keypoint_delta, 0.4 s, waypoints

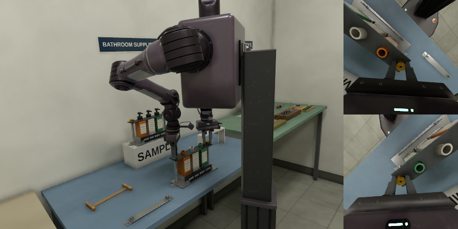R 169 436 1186, 0 100 -1, -99 -1 -15, 24. L -15 436 1018, 0 100 0, -20 0 -98, 24. Base. Camera 589, -1 22 98, 100 7 0

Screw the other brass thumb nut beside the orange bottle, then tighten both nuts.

R499500500513500503489500499 L500501500500499488504499512 B500500500
